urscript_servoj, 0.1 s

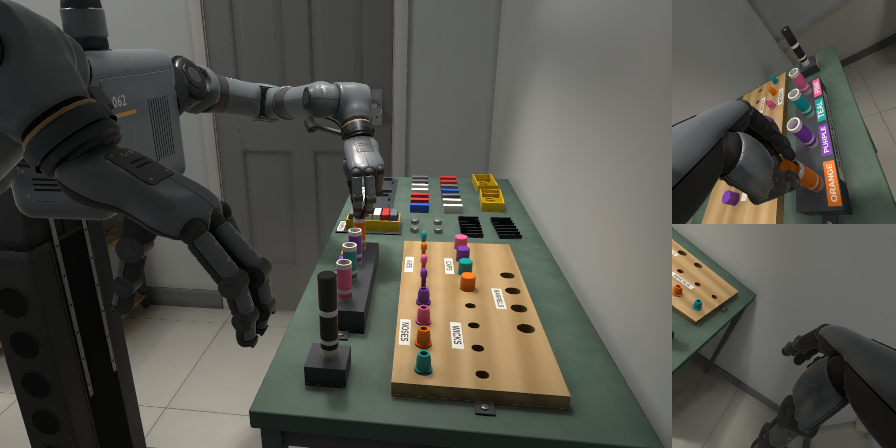R joints -15 56 43 135 69 -95 16, 407 -450 213, 0 0 -100, 100 0 0, 96, tips 17 -13 122, 29 106 123, 6 107 125, -18 107 121. L joints 28 74 -29 133 86 -58 -11, 468 137 103, 1 -4 -100, -39 92 -5, 11, tips 17 -31 124, 25 -59 124, 6 -57 124, -14 -43 56. Torso joints 653. Base. Camera 589 -787 412, -17 92 -34, 99 17 -3
servoj([-0.2541, 0.9741, 0.7503, 2.3597, 1.2069, -1.6575, 0.2752]) # right
rq_move(0) # right
set_thumb([0.017, -0.013, 0.122]) # right
set_index([0.029, 0.106, 0.123]) # right
set_middle([0.006, 0.107, 0.125]) # right
set_ring([-0.018, 0.107, 0.121]) # right
servoj([0.4800, 1.2848, -0.5023, 2.3204, 1.5088, -1.0189, -0.1908]) # left
rq_move(227) # left
set_thumb([0.017, -0.031, 0.124]) # left
set_index([0.025, -0.059, 0.124]) # left
set_middle([0.006, -0.057, 0.124]) # left
set_ring([-0.014, -0.043, 0.056]) # left
set_torso([0.653])
set_base([0.000, 0.000, 0.0000])

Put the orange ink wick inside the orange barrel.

servoj([0.5047, 1.2900, -0.4813, 2.3237, 1.5385, -1.0427, -0.1772]) # left
rq_move(211) # left
set_thumb([0.017, -0.027, 0.124]) # left
set_index([0.025, -0.063, 0.124]) # left
set_middle([0.006, -0.062, 0.124]) # left
set_ring([-0.014, -0.043, 0.057]) # left
set_base([0.000, 0.000, -0.0004])
